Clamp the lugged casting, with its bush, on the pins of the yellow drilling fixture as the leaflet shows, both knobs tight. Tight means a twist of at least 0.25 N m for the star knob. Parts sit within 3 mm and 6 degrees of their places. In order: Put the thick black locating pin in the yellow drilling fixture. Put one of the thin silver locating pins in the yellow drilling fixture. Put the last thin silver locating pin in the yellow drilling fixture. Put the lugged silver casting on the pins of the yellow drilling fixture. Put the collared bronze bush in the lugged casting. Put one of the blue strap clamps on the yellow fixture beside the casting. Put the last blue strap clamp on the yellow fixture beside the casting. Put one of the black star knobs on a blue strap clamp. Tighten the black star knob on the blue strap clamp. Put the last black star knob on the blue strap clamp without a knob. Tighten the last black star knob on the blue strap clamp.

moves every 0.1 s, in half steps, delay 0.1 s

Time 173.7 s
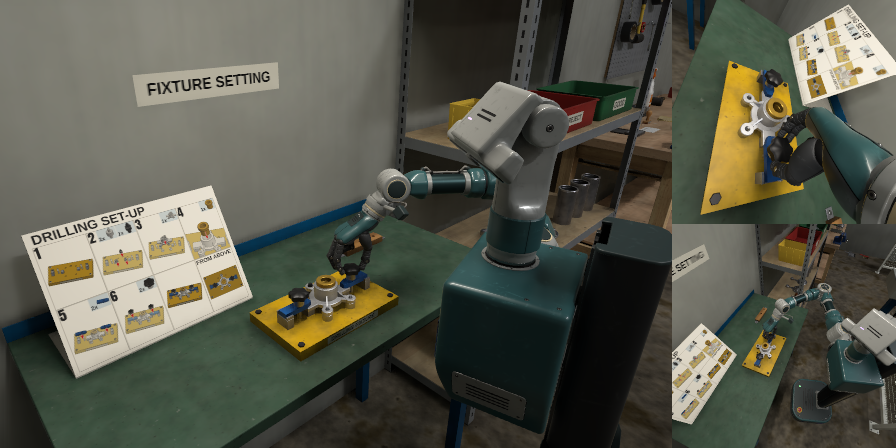C524 R511644504501600500401501483037t515521624i524573625m506573625r491541558l479541552e614596518

R499498496501590502500
R499500496500590500500
R498500497502592499500i499492499r500501499l500500499
R498500497502602499500
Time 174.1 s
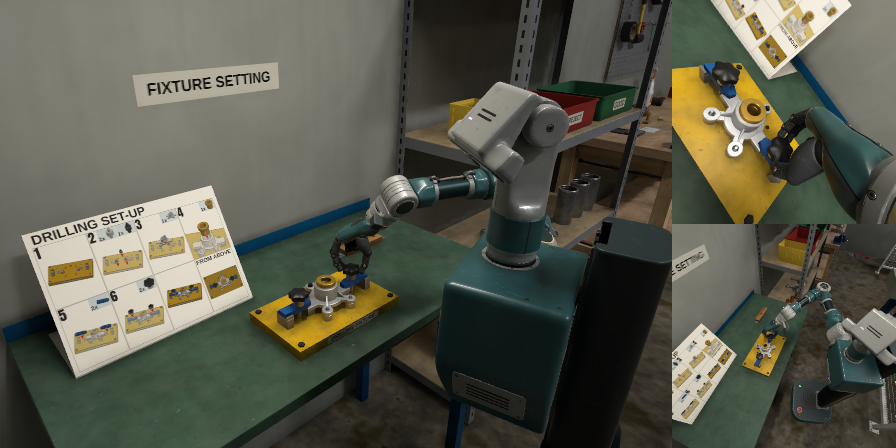C524 R511644504501600499411501546037t515521624i524573625m506573625r490542557l478542552e612594518

R496500495500612500500
R496500495500620500500
R498500497500622497500e365468505
R498500497500622497500e371454491
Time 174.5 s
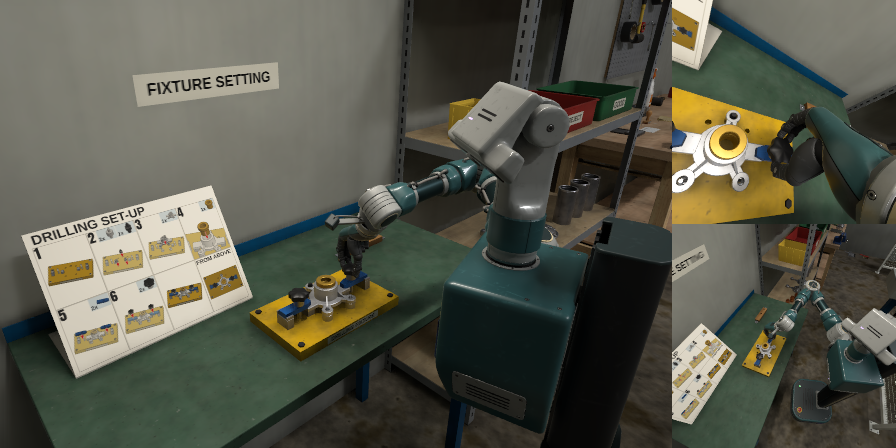C524 R510644504499600499473501596037t514520624i524572625m506573625r490542556l478542551e591588523

R498500497500614497500t503511498i499495499m500495499e391434476
R498498497500572497500t501504500i500498500m500498500e437442479
R498498497500518500500t501499500i500501500m500501500e485460486
R500498497500456500500t501498500i500501500e534478499
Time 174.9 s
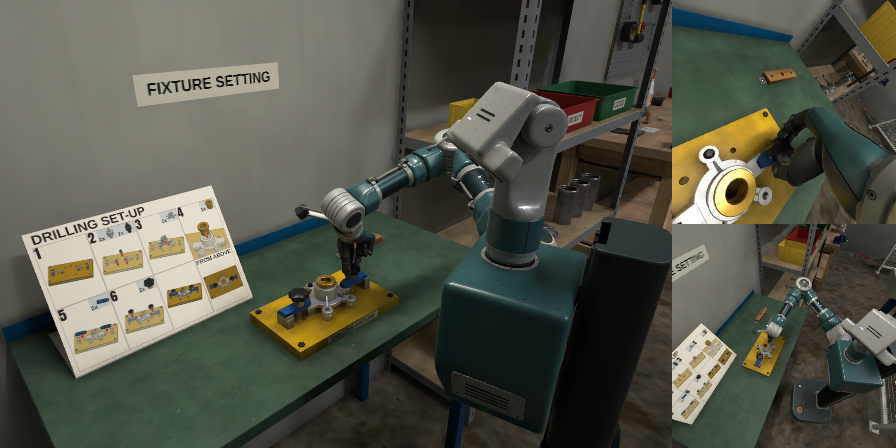C524 R510644504500600500535500594038t512520624i524573625m506574625r490542556l478542551e570577520

R502500496499410498500t502498500i500502500m500501500
R504500495499386498500t501498500i500503500m500501500
R504500495500380500500t500495500i500506500m500505500r500499501l500499501
R504498495500382500500t501494500i500507500m500507500r500497503
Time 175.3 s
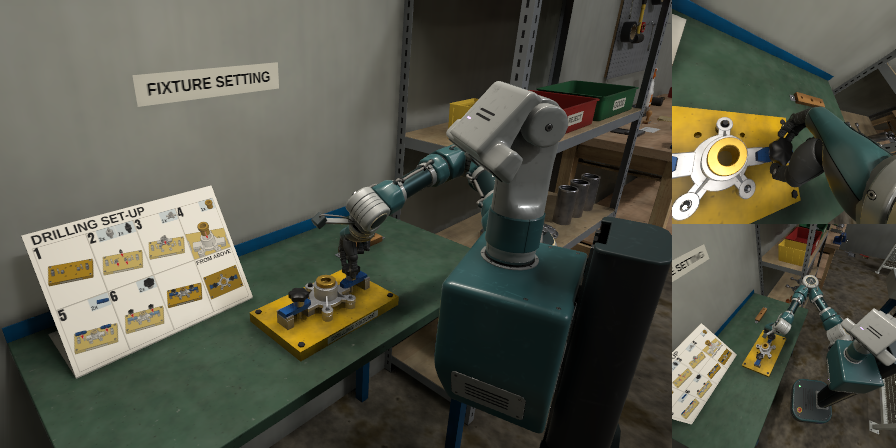C524 R510645504501600499473501596043t514517624i524575625m506575625r490542556l478542551e583577521

R505498496500388500500r500498506l501498505
R503498498500398503500l501499504
R502498499500406503500l501498504
R502498499500410503500r500500502l500500504
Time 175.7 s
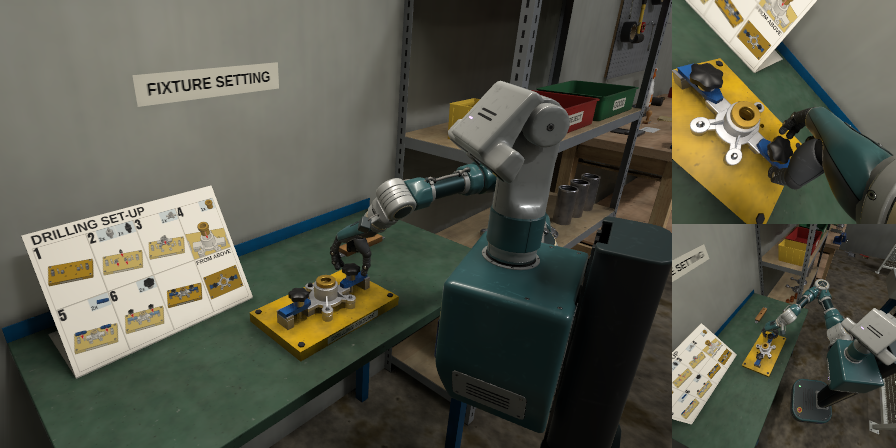C524 R511644503501600500413501549054t515512624i524581625m506582625r490540562l479540555e608589520

R502498499498412501500r500500502l500500504
R502498499498414501500r500500502
R500498497498416501500r500500502
R500498500498414501500r500500502
